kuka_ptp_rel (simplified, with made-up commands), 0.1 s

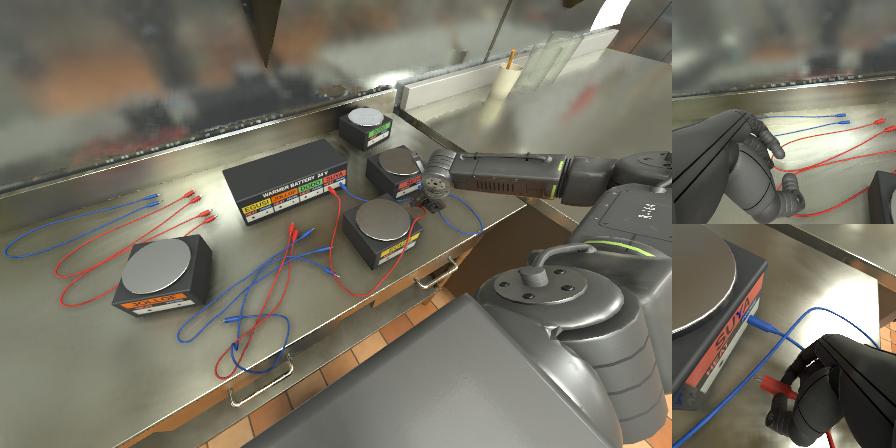R joints 42 89 -66 109 57 -68 137, 416 -490 29, 31 28 -91, -14 -93 -34, 2, tips 15 28 90, 15 48 91, 5 38 53, -9 35 47, -18 34 43. L joints 112 80 -116 103 85 -37 57, 562 360 208, 20 -51 -84, -94 -34 -2, 10, tips 15 -24 90, 14 -55 92, 5 -36 62, -8 -34 55, -18 -33 50. Torso joints 789. Base. Head -30 51. Camera 118 -39 553, 54 -32 -78, -51 -86 0

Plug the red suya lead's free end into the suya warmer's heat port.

R: PTP_REL {A1 0.06, A2 -0.07, A3 0.12, A4 -0.07, A5 0.30, A6 -0.14, A7 -0.18}
R: GRIP(0.0)
L: GRIP(9.6)
